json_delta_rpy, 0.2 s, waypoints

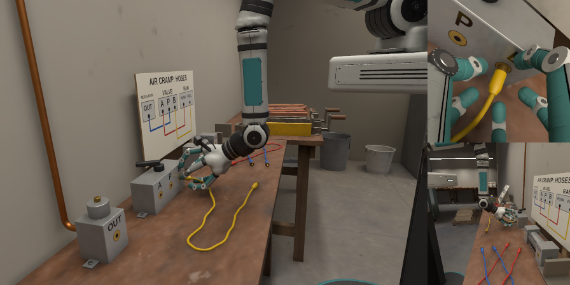R 539 298 54, 78 28 -56, 15 -95 -26, 49, tips 0 -33 146, 38 -12 147, 19 26 147, -19 26 146, -31 -10 146. Base. Camera -12 891 380, 58 -77 -27, -80 -60 -4

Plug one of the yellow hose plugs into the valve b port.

{"arm": {"position": {"x": -7.9, "y": -5.6, "z": 10.8}, "rotation": {"roll": -0.1, "pitch": 0.1, "yaw": 1.5}, "thumb": {"thumb_x": 0.0, "thumb_y": 0.1, "thumb_z": 0.0}, "index": {"index_x": 4.0, "index_y": -1.0, "index_z": 2.0}, "middle": {"middle_x": -0.4, "middle_y": 0.1, "middle_z": -0.3}, "ring": {"ring_x": -0.2, "ring_y": 0.1, "ring_z": 0.0}, "little": {"little_x": 0.5, "little_y": 0.1, "little_z": 0.0}}, "base": {"forward": -0.1, "left": 0.0, "turn_left": 0.0}}
